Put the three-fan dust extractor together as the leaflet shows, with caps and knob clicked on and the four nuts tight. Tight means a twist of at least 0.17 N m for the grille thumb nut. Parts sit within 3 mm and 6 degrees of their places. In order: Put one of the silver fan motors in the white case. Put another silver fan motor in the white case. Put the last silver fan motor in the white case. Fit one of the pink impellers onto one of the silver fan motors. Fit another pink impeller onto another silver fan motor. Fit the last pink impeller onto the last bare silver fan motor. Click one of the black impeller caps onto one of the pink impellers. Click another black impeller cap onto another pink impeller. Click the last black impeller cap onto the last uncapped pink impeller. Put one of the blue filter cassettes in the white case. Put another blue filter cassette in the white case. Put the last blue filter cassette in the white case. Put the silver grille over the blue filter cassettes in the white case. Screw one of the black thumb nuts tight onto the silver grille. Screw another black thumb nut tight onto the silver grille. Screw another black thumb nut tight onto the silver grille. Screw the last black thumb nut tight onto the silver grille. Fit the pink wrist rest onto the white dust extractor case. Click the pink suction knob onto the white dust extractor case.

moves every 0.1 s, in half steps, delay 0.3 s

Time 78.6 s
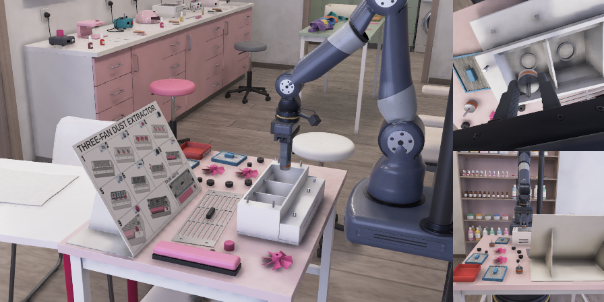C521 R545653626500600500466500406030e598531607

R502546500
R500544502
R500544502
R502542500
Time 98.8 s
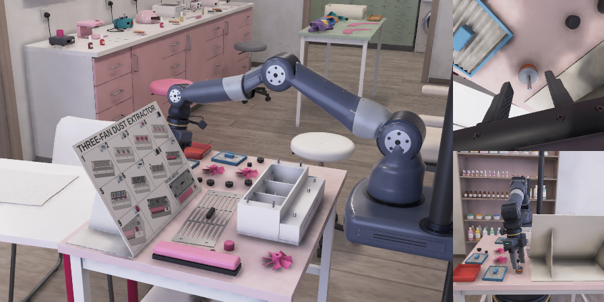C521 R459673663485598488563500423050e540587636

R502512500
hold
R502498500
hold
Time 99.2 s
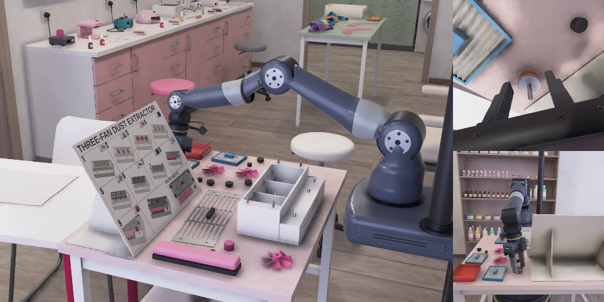C521 R459677663485598488563500423050e540589637

R502500500500500500471
hold
R502498500
hold
hold
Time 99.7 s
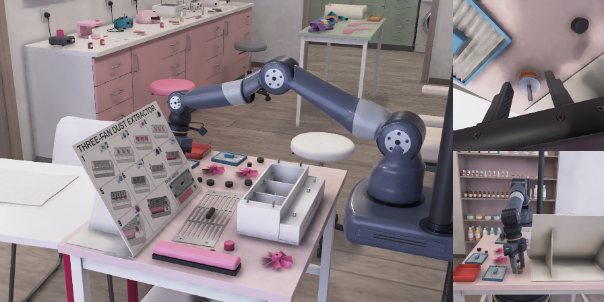C521 R459677663485598488563500423042e540589637

hold
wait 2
R502476500
R502452500
R504424497
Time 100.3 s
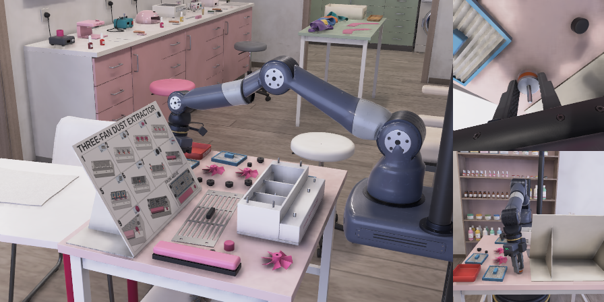C521 R459677663485598488563500423030e540589637

R506410497
R506438497
R504478499
hold
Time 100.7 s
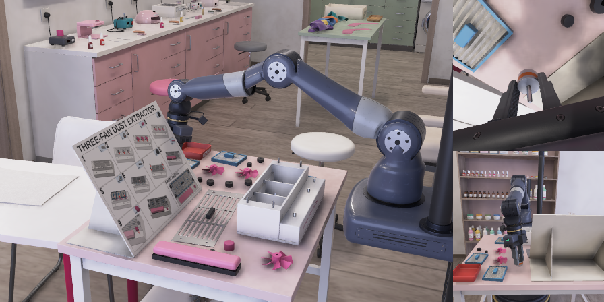C521 R459666663485598488563500423030e541584636

hold
R528468482500508500500
R555440463500514500500
R575440448500520502500
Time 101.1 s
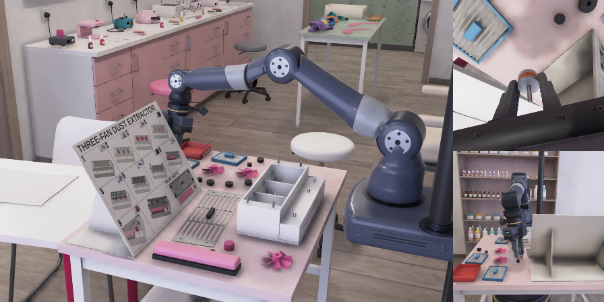C521 R460661663485598488563500423030e543581635

R586468442500526500500
R590484440500530498500
R590492438500530498500
R587498434500532500500
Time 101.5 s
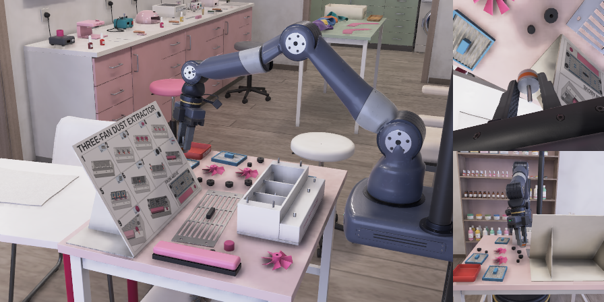C521 R472651654483598490554501416030e552564630

R585498432498534500500
R582498427498536498500
R579498423500536498500
R572498418500536500500
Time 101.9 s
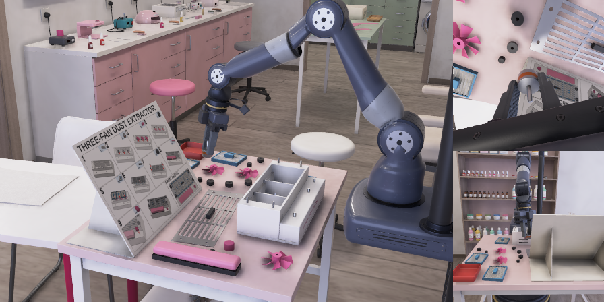C521 R493650639481598495528501404030e570544618

R568498415500536500500
R564500413498534498500
R559500412498532498500
R555498409500532500500
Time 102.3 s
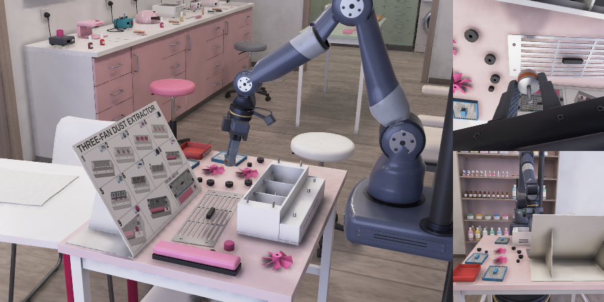C521 R507650623480598500504501400030e580538610

R553498407500530500500
R553502407498528500500
R549504412498524500500
R538512431498516500500
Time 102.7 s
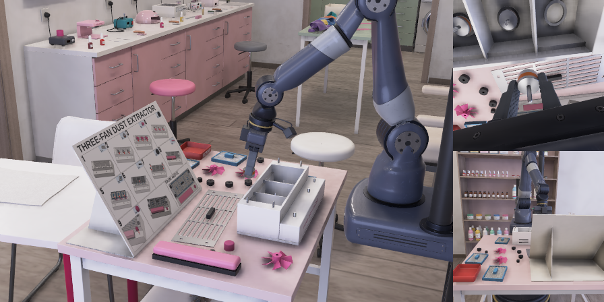C521 R521650600481598505477501403030e592532600

R524516456498508498500
R511512482
hold
hold
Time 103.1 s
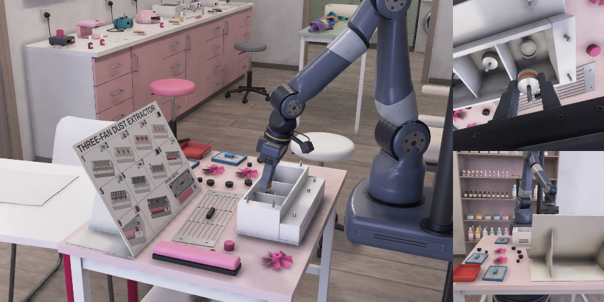C521 R529652586482598507466501406030e596532596

hold
hold
hold
hold
R498500502
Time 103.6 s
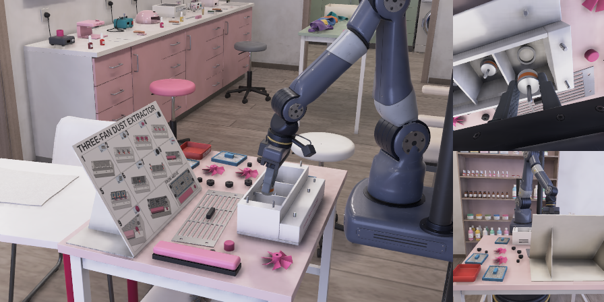C521 R529653585483598507465500406030e595532595

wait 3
R500514500
R500530500
R502540500
R502540502
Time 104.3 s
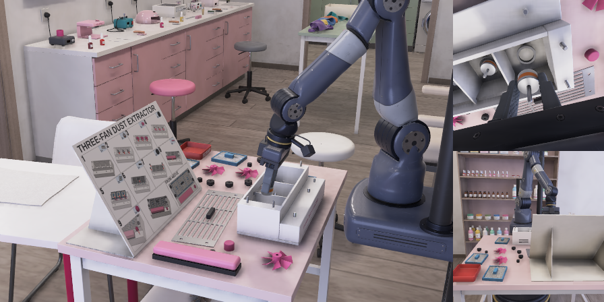C521 R529653585483598507465500406030e594532595

R502542502
R500542502
R500544500
R502542500
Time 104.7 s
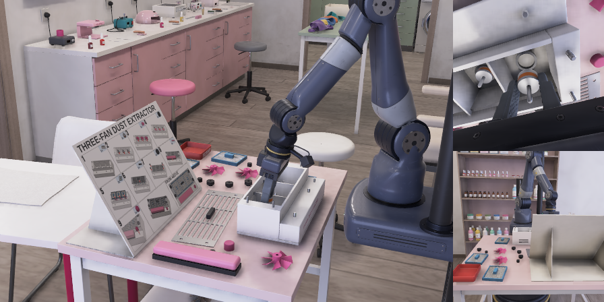C521 R529662585483598507465500406030e585535592

R502528502
R502512502
R502506502
R500506500
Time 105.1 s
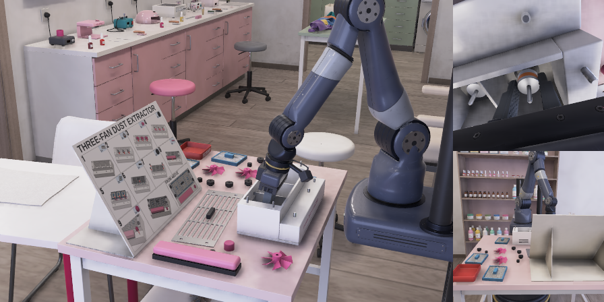C521 R529672585483598507465500406030e577539590

R500510500
R502512502
R500510502
R500510502
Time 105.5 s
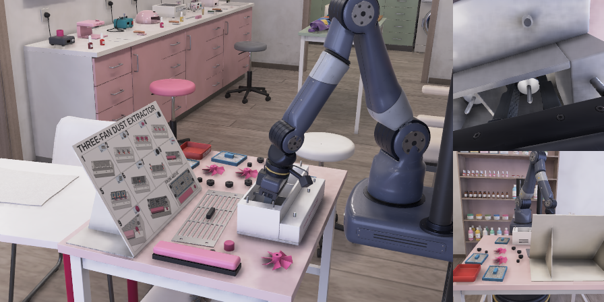C521 R529673585483598507465500406030e576540590

hold
hold
R500500500502500502514
hold
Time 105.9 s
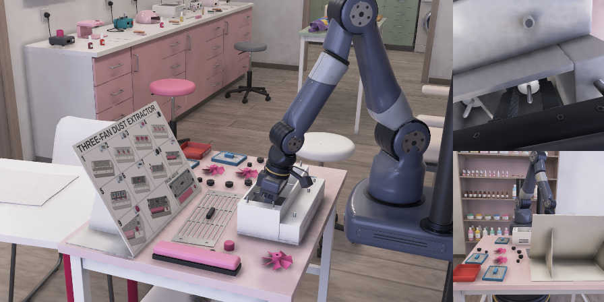C521 R529674585482598505465498406030e575540590

hold
R500500500
hold
hold
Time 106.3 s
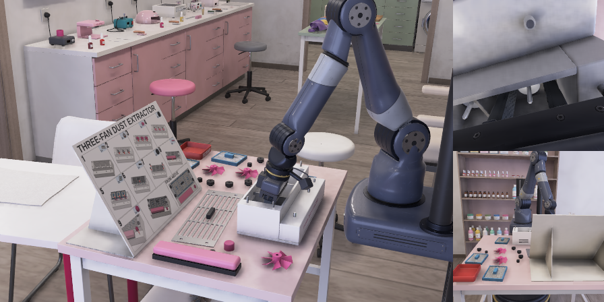C521 R529675585482598506466499406044e575540590

R500476500
R500450500
R500418498
R502402498
R504406487499504496500
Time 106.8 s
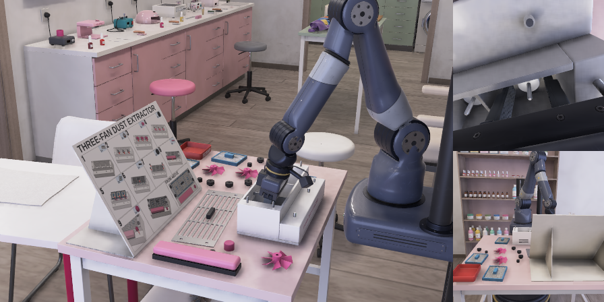C521 R529670585482598506466500406044e579538591

R504424471497506494500
R506458445497508492500
R508486420497508492496
R508506404497510490500
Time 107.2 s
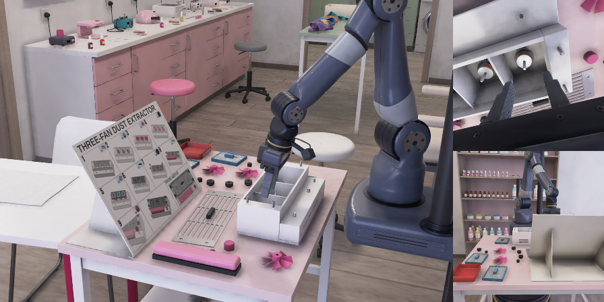C521 R529651581484598506463500407044e595532594

R508514396494512489500
R510522395494512489500
R511532399492512489500
R509550416493512491500
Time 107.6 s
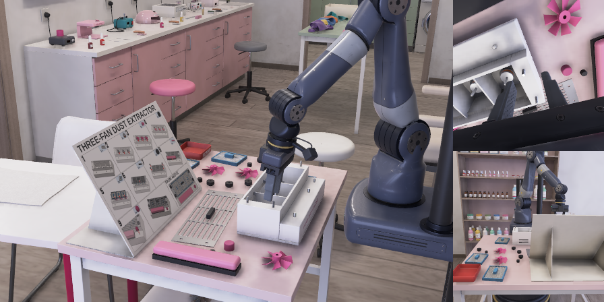C521 R531651561491599505456500410040e591534587

R506566436495510493500
R504570461495506495500
R502560484495504497500
R502536498
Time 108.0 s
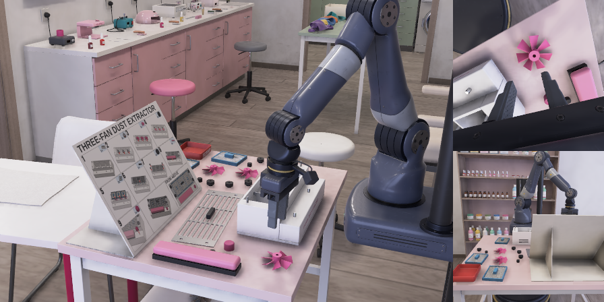C521 R533659544498600502450501414040e584538578

hold
hold
hold
R503516504
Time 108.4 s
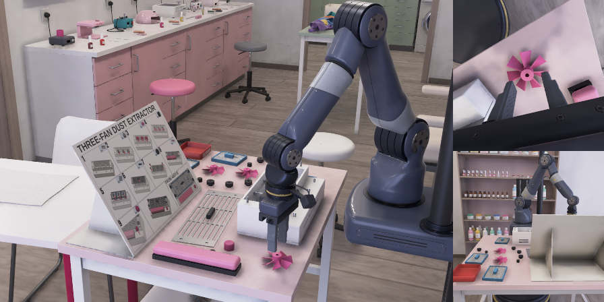C521 R533669540500600500447500415040e576544571

R503530506
R503526504
R500512502
R500514502
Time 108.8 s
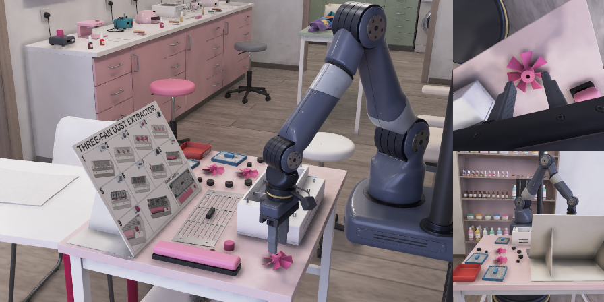C521 R533672540500600500447500415040e576545570

R500520502
R502516500
R502506502
hold
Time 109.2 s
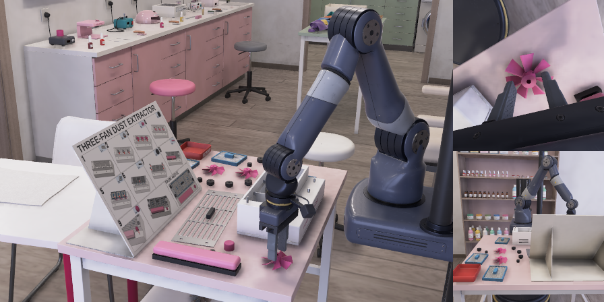C521 R533676541500600500447500415040e573547569

hold
R500498500500500500471
hold
hold
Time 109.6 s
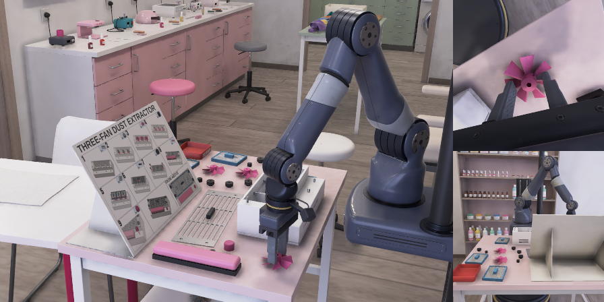C521 R533678541500600500447500415040e572548568

hold
hold
hold
hold
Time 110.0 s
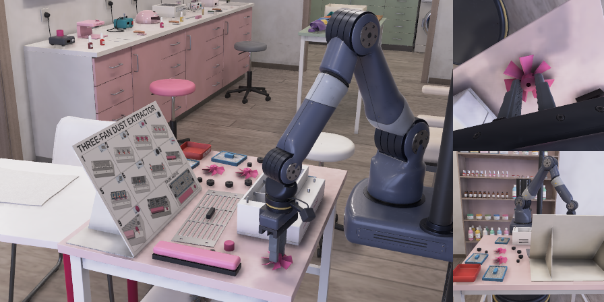C521 R533678541500600500447500415021e572548568

hold
R502480502
R502458502
R503434504
R501422504
R500446502
hold
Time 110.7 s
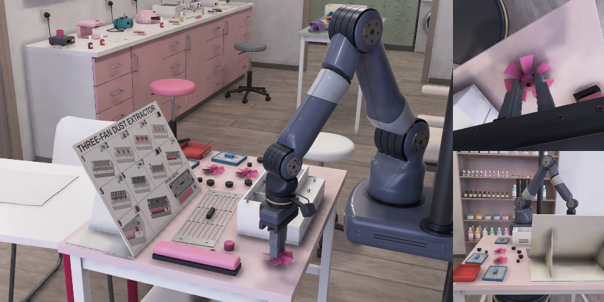C521 R533671541500600500447500415021e577544571

hold
hold
R499466518500498500500
R498434539500496500500
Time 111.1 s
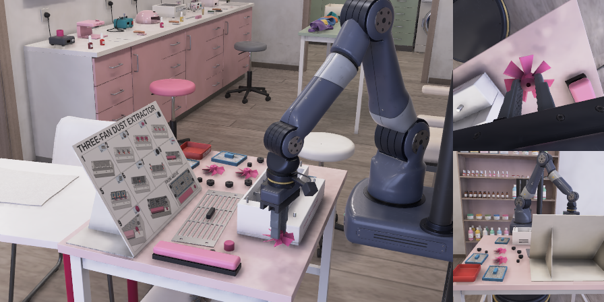C521 R533662541500600500447500415021e580541574

R497432559500492500500
R495450574500490500500
R493464586500490500500
R492474594500488500500
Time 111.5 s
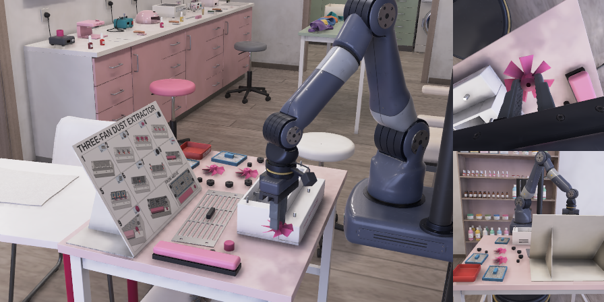C521 R532654546500600500449500414021e586537581

R491484599502486500500
R493492598502488500500
R493506588502490500500
R493520576502492500500
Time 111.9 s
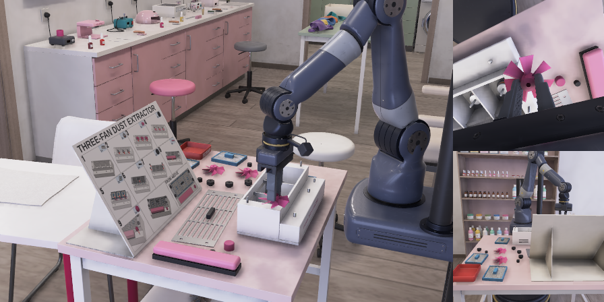C521 R531646565500600499457499410021e592533591

R496532551500494500500
R500536526500496500500
R499524508
R500508502
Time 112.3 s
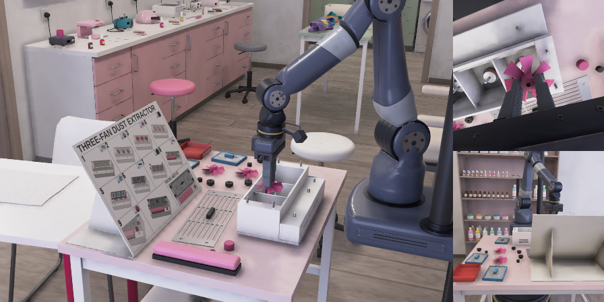C521 R529648582500600500463500407021e591533595

hold
hold
R500514500
R500530500
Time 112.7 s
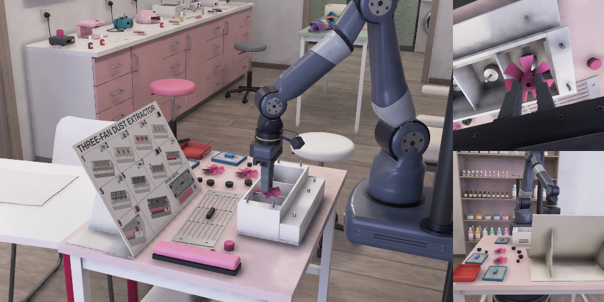C521 R529653585500600500465500406021e588534595

R502538500
R502536502
R502526502
R500512502
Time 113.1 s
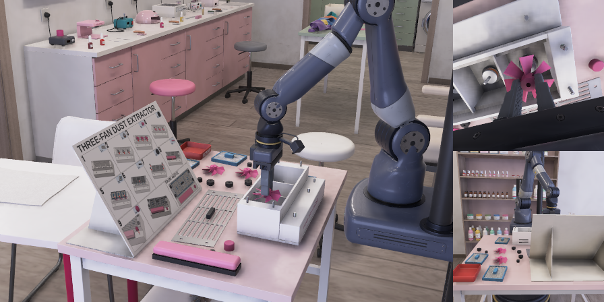C521 R529657585500600500465500406021e583536594

R500506500
R500508500
R502508502
R502508502
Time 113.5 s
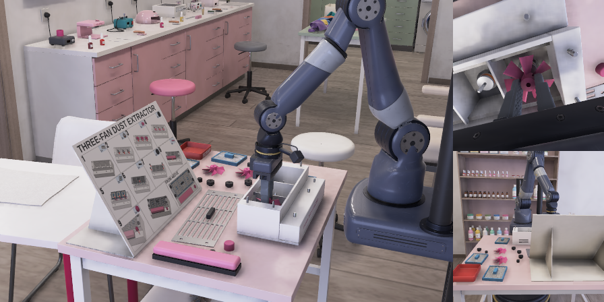C521 R529662585500600500465500406021e580537594

hold
hold
hold
R502510500
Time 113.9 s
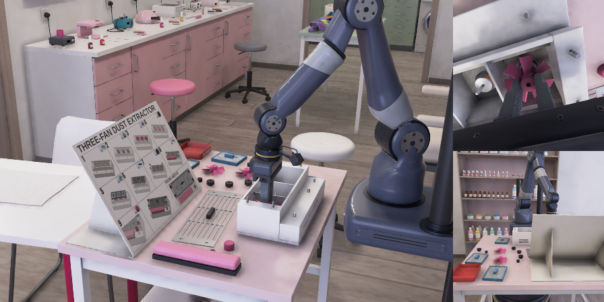C521 R529664585500600500465500406021e579538594

R502520500
R500524502
R500522502
R502514502
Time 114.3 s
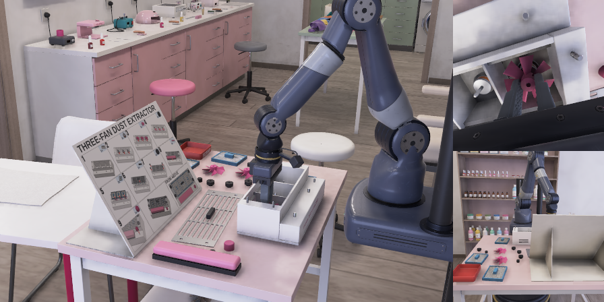C521 R529667584500600500465500406021e577539593

hold
hold
R502502502500500500515
R502502502500500500513
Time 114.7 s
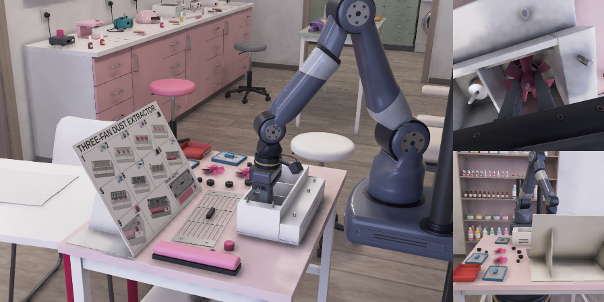C521 R529670585500600500465500406021e575540593

hold
hold
hold
hold
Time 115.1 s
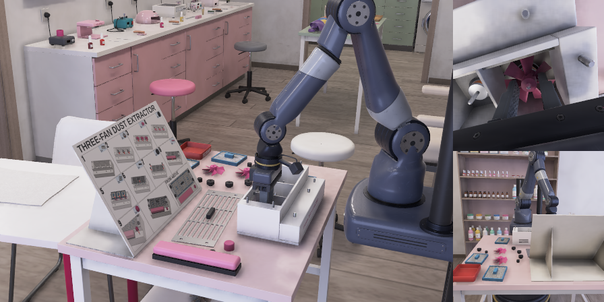C521 R529670585500600500465500406034e575540593

R502478500
R500454502
R497432509
R493424521
R481440549
R472462579
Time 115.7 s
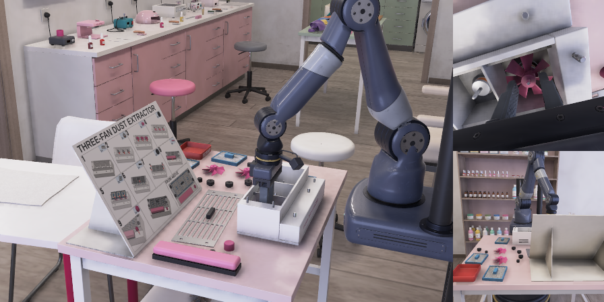C521 R529663585500600500465500406034e582536594

R462484597500498500500
R461500601500498500506
R461512603
R461518601
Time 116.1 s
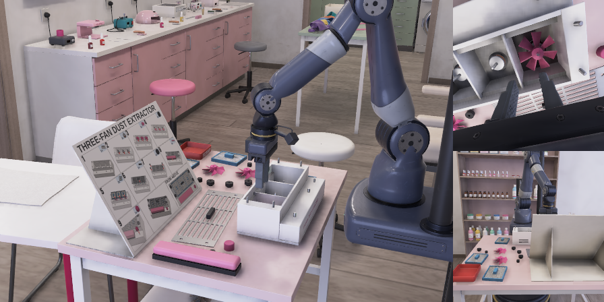C521 R524652597500600500465499406034e585535600

R461520601502498500500
R461520601
R461520601
R459522601502498502500
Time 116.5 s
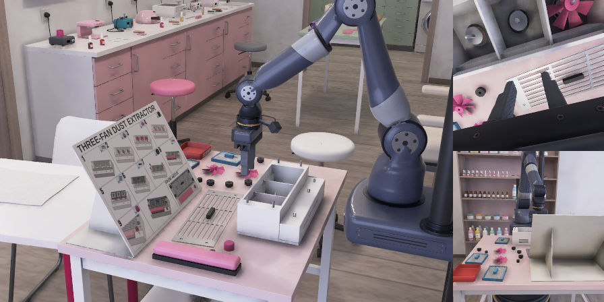C521 R516654617500600499466499406040e578538607

R460520599
R460520599500498500500
R461520601
R461520601
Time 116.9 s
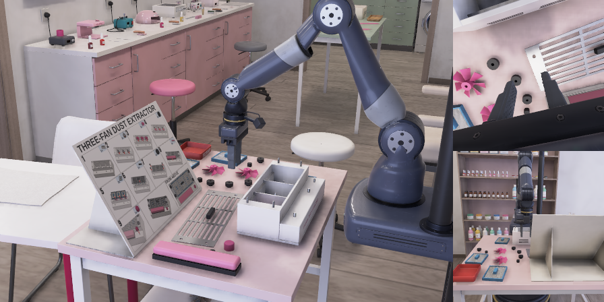C521 R506659642500600500467500405040e567547620

R462522599502498502500
R464524593
R473526573
R483526547
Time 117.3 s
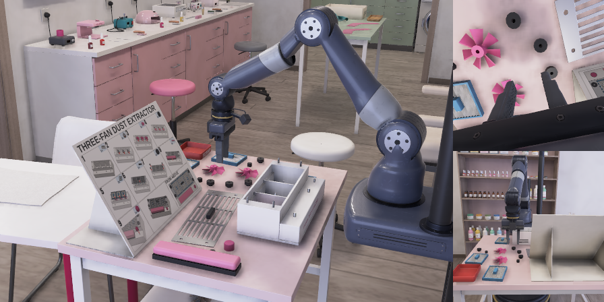C521 R497663664500600499468499405040e558558632

R491516522
hold
hold
hold
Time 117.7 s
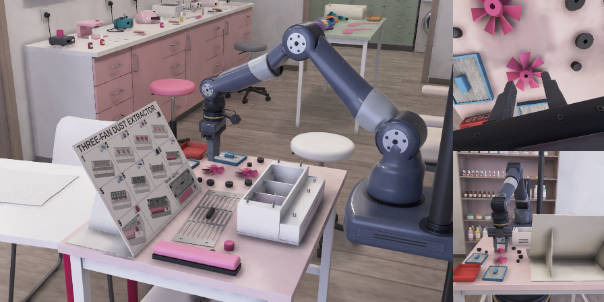C521 R492669678500600500469500405040e554567639

hold
hold
hold
R504498497
hold
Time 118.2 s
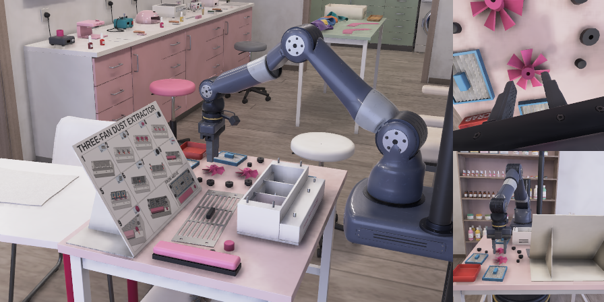C521 R492669678500600500469500405040e554567639

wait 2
R502514500
R504528499
R504524499
R504510499
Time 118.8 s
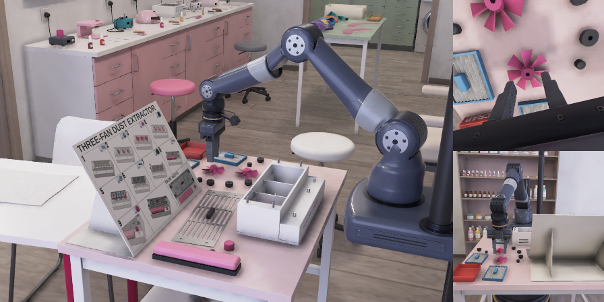C521 R492669677500600500469500405040e554567639

R502514500
R502522500
R502518500
R502504500
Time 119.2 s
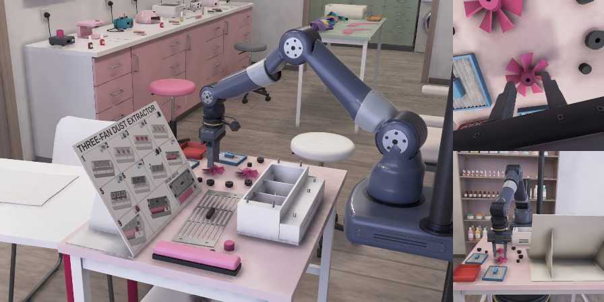C521 R492674677500600500469500405040e553569640

hold
hold
R502498500500500500472
hold
